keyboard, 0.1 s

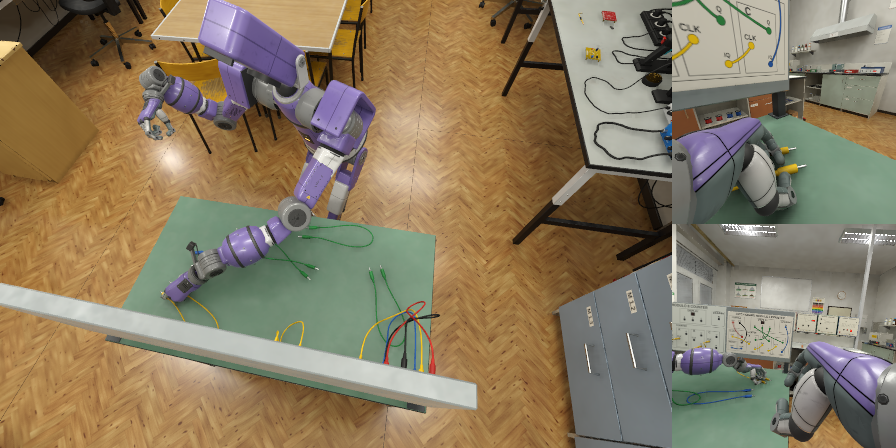R -621 786 795, 38 75 -54, -36 -42 -83, 10, tips 18 29 107, 17 65 108, 6 44 74, -10 40 66. L -585 1016 339, -52 82 23, 58 14 80, 5, tips 18 -32 106, 18 -61 108, 6 -43 74, -10 -40 66. Base. Camera 1018, -4 87 49, 100 4 0

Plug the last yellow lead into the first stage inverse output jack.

R> x1 L> x4 thumb 0 -1 0 index 0 2 0
